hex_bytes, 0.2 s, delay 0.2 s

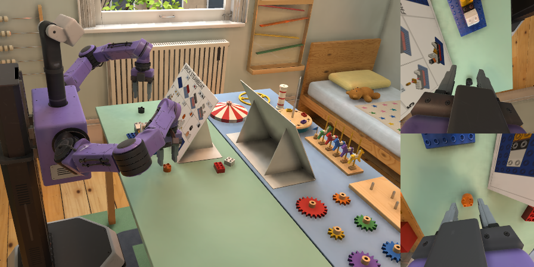R -73 841 1257, 0 100 0, 86 0 51, 49. L -214 747 1625, -1 100 -10, -100 0 9, 50. Base. Camera 889, 3 50 87, 100 -6 0

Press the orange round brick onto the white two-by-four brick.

8008008008008008007B36B881287081C7CF635771800800800
